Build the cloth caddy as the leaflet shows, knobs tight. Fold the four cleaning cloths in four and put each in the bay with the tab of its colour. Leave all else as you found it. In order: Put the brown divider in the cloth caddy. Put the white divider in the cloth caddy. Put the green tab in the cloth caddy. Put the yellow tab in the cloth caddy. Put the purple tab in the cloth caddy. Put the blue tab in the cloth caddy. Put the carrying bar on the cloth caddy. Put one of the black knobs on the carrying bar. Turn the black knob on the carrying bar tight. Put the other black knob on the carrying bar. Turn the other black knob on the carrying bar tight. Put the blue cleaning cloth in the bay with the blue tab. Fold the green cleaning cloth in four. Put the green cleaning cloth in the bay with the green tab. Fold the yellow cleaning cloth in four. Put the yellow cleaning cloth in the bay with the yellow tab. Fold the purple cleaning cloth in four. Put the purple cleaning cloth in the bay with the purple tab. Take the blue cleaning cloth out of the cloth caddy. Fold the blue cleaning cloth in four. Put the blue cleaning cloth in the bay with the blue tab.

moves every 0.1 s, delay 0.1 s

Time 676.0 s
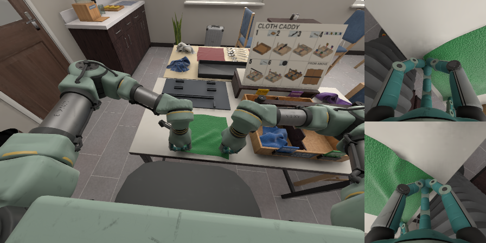C552 R547628311500600500488500401000t500494648i505503649m495503649e616565297 L496627314500600501505499600001t500510644i505494642m492501642e431553331 E505552

R477499499 L476498498
R476499498 L476499498
R477499498 L476499498
R477499498 L476499498
R477499498 L476498498
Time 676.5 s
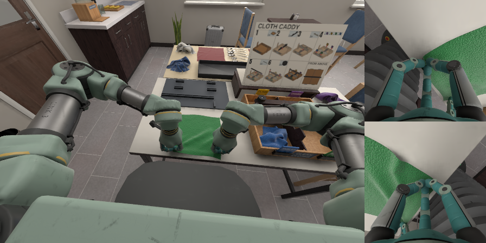C552 R538628311500600500488500401000t500494648i505503649m495503649e609566304 L488627313500600501505499600001t500510644i505494642m492501642e422552329 E505552

R477500498 L476498497
R477500498 L476499497
R479500498 L477499497
R481500498 L479499498
R485500499 L483499498
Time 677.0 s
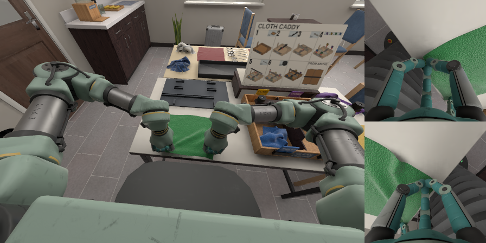C552 R530628310500600500488500401000t500494648i505503649m495503649e600568310 L478627312500600501505499600001t500510644i505494642m492501642e412551326 E505552

R488500499 L487499498
hold
hold
hold
hold
